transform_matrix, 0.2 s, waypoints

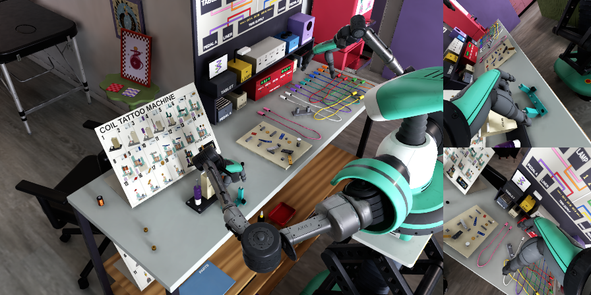R 470 -262 1198, 0 0 -100, 99 17 0, 96, tips 15 -12 123, 21 106 124, 4 106 125, -13 107 122, -28 104 102. L 449 250 981, -1 -1 -100, 3 100 -1, 69, tips 15 10 124, 15 -103 124, 7 -44 74, -10 -40 66, -22 -39 59. Base. Camera -147 971 1950, 51 -57 -65, -75 -67 0
right matrix: -0.166 0.986 -0.004 0.470 0.986 0.166 0.003 -0.262 0.004 -0.003 -1.000 1.198; gripper: 0.096; thumb: 0.015 -0.012 0.123; index: 0.021 0.106 0.124; middle: 0.004 0.106 0.125; ring: -0.013 0.107 0.122; little: -0.028 0.104 0.102
left matrix: -1.000 0.026 -0.007 0.449 0.026 1.000 -0.012 0.250 0.006 -0.012 -1.000 0.981; gripper: 0.069; thumb: 0.015 0.010 0.124; index: 0.015 -0.103 0.124; middle: 0.007 -0.044 0.074; ring: -0.010 -0.040 0.066; little: -0.022 -0.039 0.059
base: 0.000 0.000 0.000

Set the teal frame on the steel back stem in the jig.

right matrix: -0.166 0.986 -0.004 0.470 0.986 0.166 0.004 -0.262 0.004 -0.003 -1.000 1.198
left matrix: -1.000 0.026 -0.006 0.449 0.026 1.000 -0.012 0.250 0.006 -0.012 -1.000 0.959; index: 0.015 -0.103 0.125; middle: 0.006 -0.044 0.074; ring: -0.010 -0.041 0.065; little: -0.021 -0.039 0.059
